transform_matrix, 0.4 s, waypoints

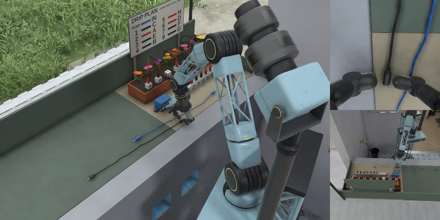R 523 -393 933, -3 -10 -99, 95 -31 0, 22, tips 0 -24 158, 30 124 157, 0 22 160, -30 122 159. Camera -88 957 2276, 36 -67 -65, -88 -47 0
matrix: 0.307 0.951 -0.034 0.523 0.946 -0.309 -0.100 -0.393 -0.105 -0.001 -0.994 0.933; gripper: 0.022; thumb: 0.000 -0.024 0.158; index: 0.030 0.124 0.157; middle: 0.000 0.022 0.160; ring: -0.030 0.122 0.159

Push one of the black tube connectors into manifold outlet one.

matrix: 0.306 0.951 -0.030 0.523 0.946 -0.308 -0.101 -0.393 -0.106 0.003 -0.994 0.917; gripper: 0.023; index: 0.030 0.125 0.157; ring: -0.030 0.125 0.156
